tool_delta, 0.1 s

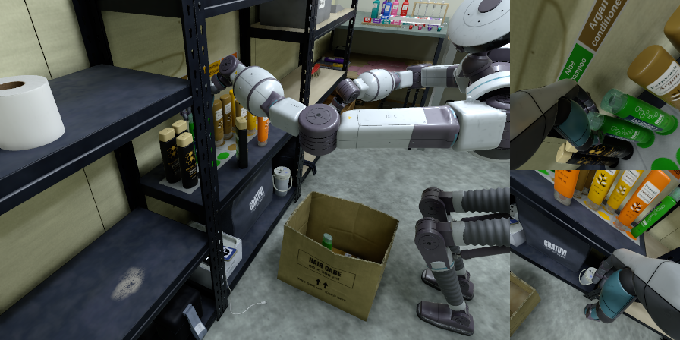R 334 761 1444, 13 99 -7, -87 15 46, 51, tips 21 22 153, 30 93 155, 6 94 155. L -243 554 1204, -32 89 -32, 88 15 -45, 34, tips 22 -31 153, 30 -85 154, 6 -85 154. Base. Camera 1339, 0 55 83, 100 0 0

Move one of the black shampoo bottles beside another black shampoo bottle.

R500500500500500500501t500500500 L500500500500500500501t500501500i500500500m500500500 B500500500
